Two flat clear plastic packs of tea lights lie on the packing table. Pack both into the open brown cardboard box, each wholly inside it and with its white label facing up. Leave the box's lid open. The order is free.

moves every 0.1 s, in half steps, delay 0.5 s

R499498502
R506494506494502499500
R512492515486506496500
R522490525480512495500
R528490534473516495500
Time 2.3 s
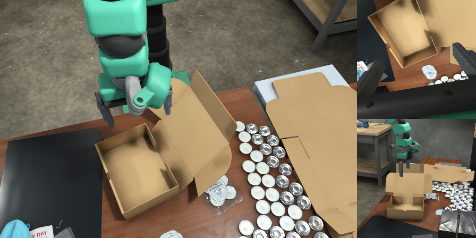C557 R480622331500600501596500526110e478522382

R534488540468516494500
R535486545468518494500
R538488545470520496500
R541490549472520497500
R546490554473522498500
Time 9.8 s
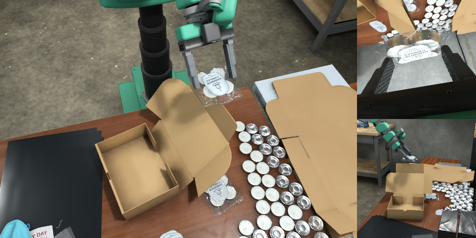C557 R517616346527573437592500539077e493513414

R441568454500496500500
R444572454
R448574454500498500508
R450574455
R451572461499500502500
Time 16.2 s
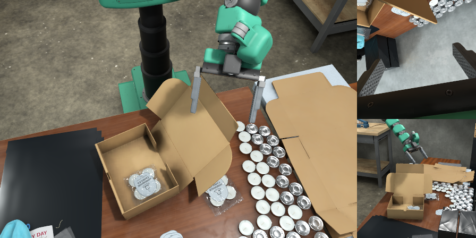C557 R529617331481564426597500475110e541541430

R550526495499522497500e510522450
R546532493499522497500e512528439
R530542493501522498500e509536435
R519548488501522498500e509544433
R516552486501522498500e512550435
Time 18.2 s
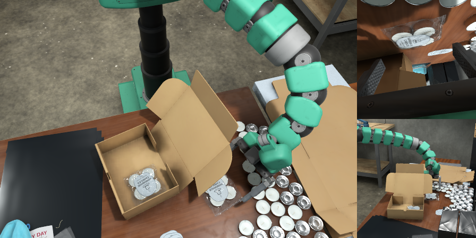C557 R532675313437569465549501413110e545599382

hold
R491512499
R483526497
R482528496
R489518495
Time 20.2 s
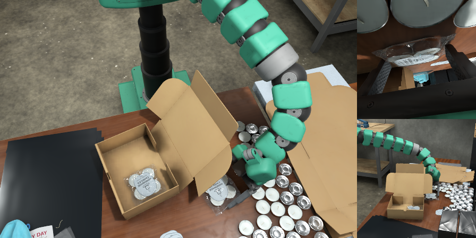C557 R529681312438569463552500414088e544603380

R548430502502464501496
R546426498501464498508
R539428498501464498500
R531428496500464500500
R521428492500462500500
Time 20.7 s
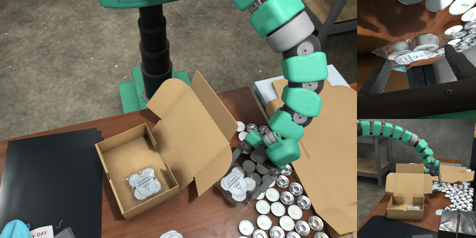C557 R542665311451569447573500432087e548581386

R508430491503462499500
R492426486503464499500
R478430486503464499500
R461430483503462499500
R445440487503462499500
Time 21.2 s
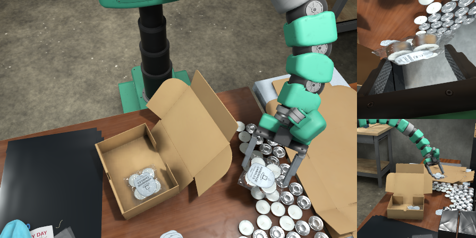C557 R552645310474569432593500464087e546561393

R431452490503464499500
R423464495501464498500
R418482503503466499500
R420498512502468501500
R415512520502470501500
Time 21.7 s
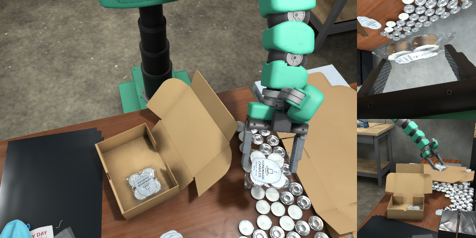C557 R545630306496570429600500495087e532541395

R407528529503472499500
R406536531503476499500
R408542535503480499500
R410550539504484500500
R409550540504486500500
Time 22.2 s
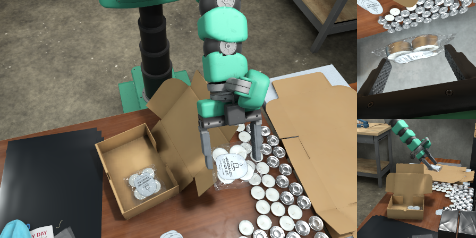C557 R524627308517570431597501524087e514537397

R414550541504488500500
R414552541503490499500
R413554545504494500500
R415556546504496500500
R422554543503496502500
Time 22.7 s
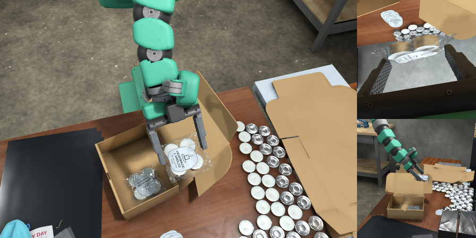C557 R500638318528572436591501541087e500548399

R428550540
R439540535503498499500
R453528527
R471516517502500501500
Re455470470
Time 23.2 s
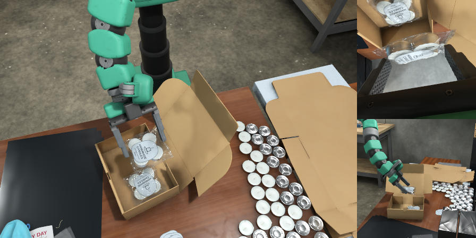C557 R478652329531573439589500546087e485558397

hold
hold
hold
hold
hold
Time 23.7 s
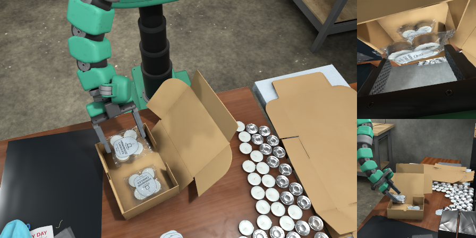C557 R467659335531574440588501547087e475560395

R497522501507500504500
R497548501515500507500
R501560498520500510500
R501560503523500512500
R500556500517500510500
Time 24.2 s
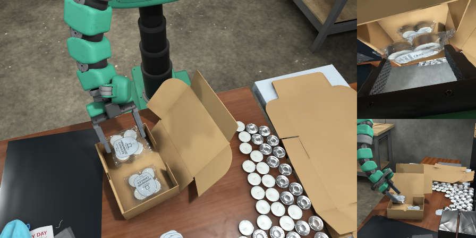C557 R467659335531574441588500547086e472558392

R499548502512502507500
R500538504507502504500
R502526501503500502517
R500512500
hold
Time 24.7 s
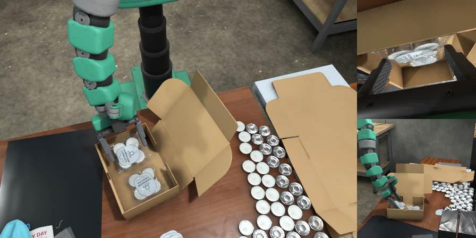C557 R467674334525585454588500547086e467563386

hold
hold
hold
hold
R498474508495500497500
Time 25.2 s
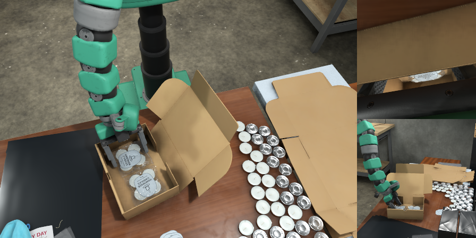C557 R467681335523587457588500547103e465567383

R492448516490500496500
R484424526489500495500
R482416536490500494507
R479410541491500495500
R477412545495500497500
R478416540498500496500
